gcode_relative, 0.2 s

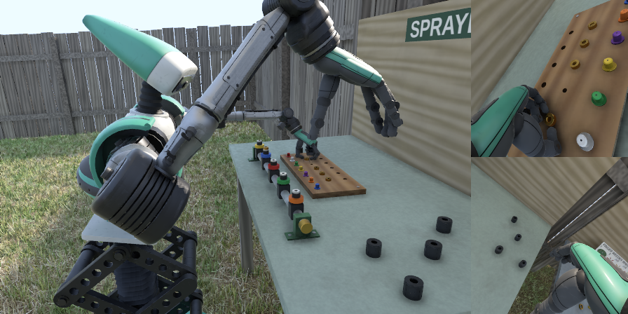R 453 -397 356, 1 0 -100, 100 0 1, 96, tips 15 -12 123, 21 106 124, 4 106 125, -13 107 122, -28 104 102. L 663 425 17, 0 0 -100, -80 60 0, 15, tips 17 -25 106, 17 -68 108, 6 -43 74, -10 -40 66, -21 -39 59. Base. Camera 217 -890 485, 9 95 -31, 99 -11 -5

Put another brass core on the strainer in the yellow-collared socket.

T2 G91 G1 X0.4 Y0.4 Z-0.8 A0.0 B0.0 C0.0 S11.8
T2 M100 (thumb) 1.0 -2.0 0.1
T2 M100 (index) 1.3 2.4 0.1
